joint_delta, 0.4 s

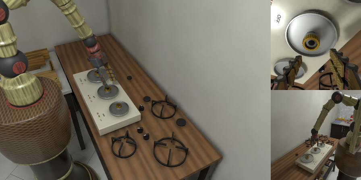R joints -37 2 62 90 -49 32 125, 458 183 159, 27 -30 -91, 71 71 -3, 62. Torso joints 410. Base. Camera 339 -890 1008, 20 73 -66, 96 -27 -1

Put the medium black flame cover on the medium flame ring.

R599609392491587439175500 B500500500
